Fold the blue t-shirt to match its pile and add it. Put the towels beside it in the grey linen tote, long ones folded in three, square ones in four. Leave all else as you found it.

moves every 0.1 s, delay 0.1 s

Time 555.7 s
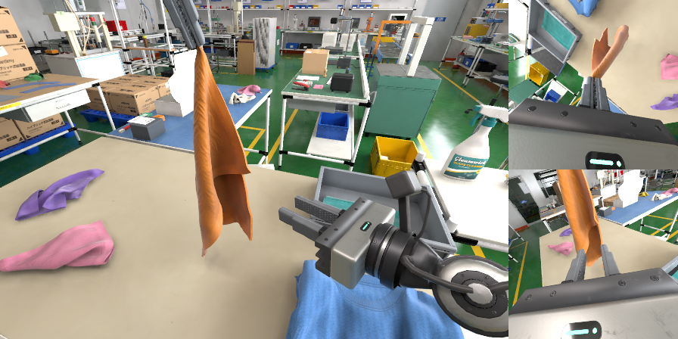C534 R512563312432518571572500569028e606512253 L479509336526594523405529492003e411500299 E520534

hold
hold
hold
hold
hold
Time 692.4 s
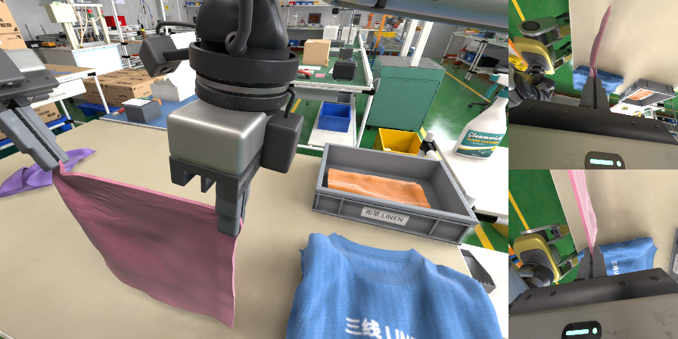C534 R493544285489599499532505594003e569501271 L438539304548585478535504594003e378535269 E520534

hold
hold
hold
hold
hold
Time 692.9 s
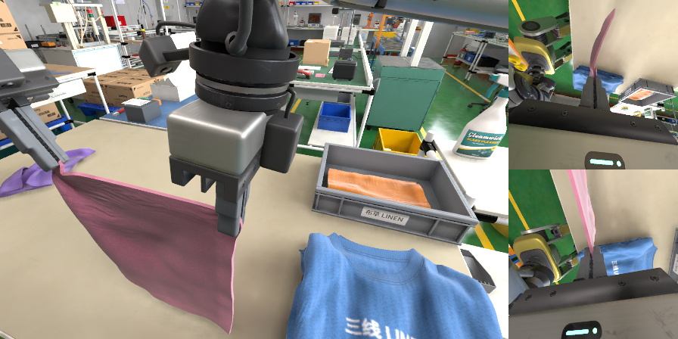C534 R493544285489599499532505594003e569501271 L438539304548585478535504594003e378535269 E520534

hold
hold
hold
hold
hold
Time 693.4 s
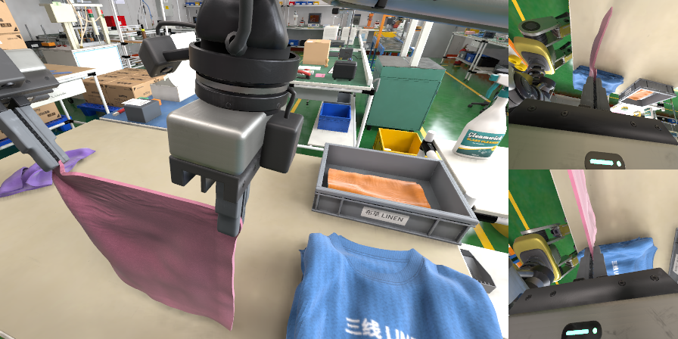C534 R493544285489599499532505594003e569501271 L438539304548585478535504594003e378535269 E520534

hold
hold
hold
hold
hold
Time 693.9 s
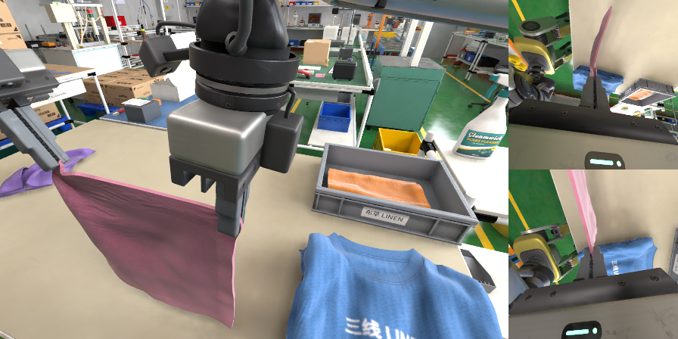C534 R493544285489599499532505594003e569501271 L438539304548585478535504594003e378535269 E520534

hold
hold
R501505500 L500505501
R501510500 L500511502
R501513501 L500514502
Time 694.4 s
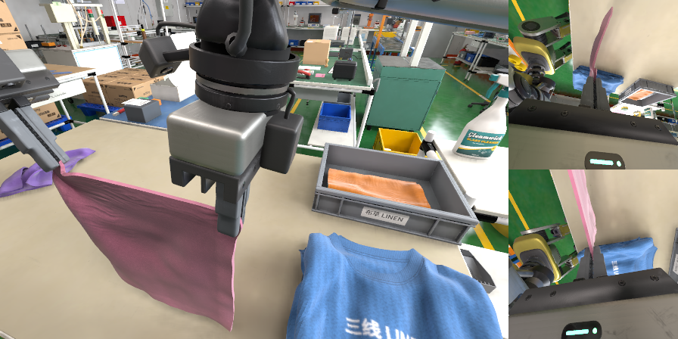C534 R493546285489599499532505594003e569502271 L439540304548585478535504594003e378536269 E520534

R501513502 L500513502
R502513504 L501512504
R503512506 L501512507
R503511507 L502512508
R503511508501500500500 L502511509501499500500
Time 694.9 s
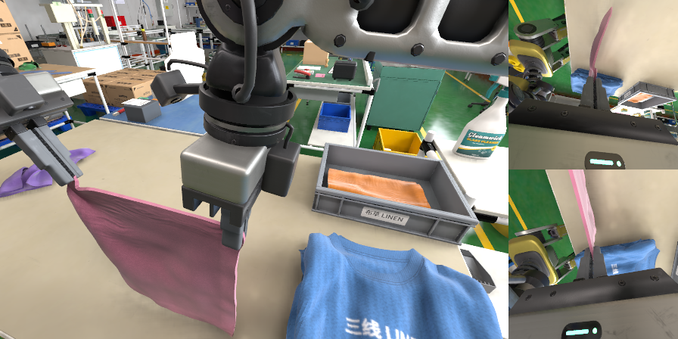C534 R494552287489599499532505594003e570506272 L439547306548585478535504594003e377537268 E520534

R504511510 L503511511
R505511512502500499500 L504511513502499500500
R505511514 L504511514
R505511513502501499500 L504511514502499500500
R505511513 L504511514
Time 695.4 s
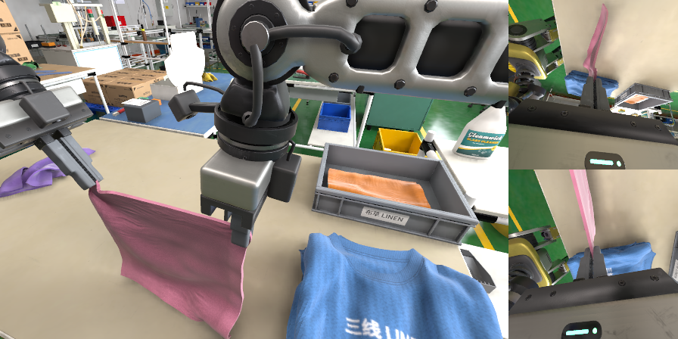C534 R496558293489599501533502595003e571509273 L441553312549585481534502594003e378536269 E520534

R505511514502500499500 L504511514502498500500
R506513515503500499500 L505512515503498500500
R506514515505500498500 L505514516504497499500
R506515515506501498500 L505514516504497499500
R505514515505501498500 L504514516505497499500
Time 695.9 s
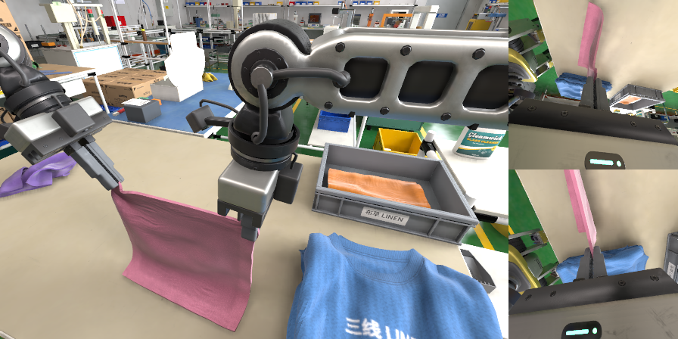C534 R498564300492599507533496594003e571511274 L444559320551585486531497595003e378535270 E520534

R506514516505501498500 L505514517505497499500
R506513515505500498500 L505514516505497499500
R504509509 L503509510503498499500
hold
R500501501501500500500
